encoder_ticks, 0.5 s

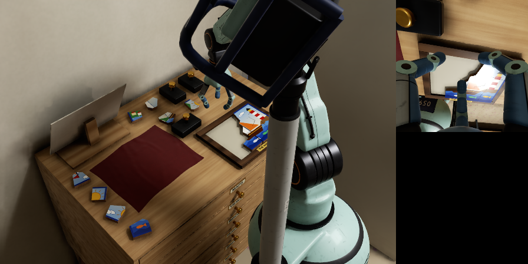R joints 19 25 106 2 45 90, 448 -154 100, -1 0 -100, -35 -94 0, 59, tips 0 -38 147, 32 19 147, -32 18 147. Torso joints 314. Base. Camera -316 697 1027, 52 -51 -69, -70 -71 0
2263,2331,3255,2071,2563,3072,59,0,-38,147,32,19,147,-32,18,147,314,0,0,2048

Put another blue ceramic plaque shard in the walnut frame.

2135,2482,3033,2061,2629,2903,59,0,-38,147,32,19,147,-32,17,147,314,0,0,2048
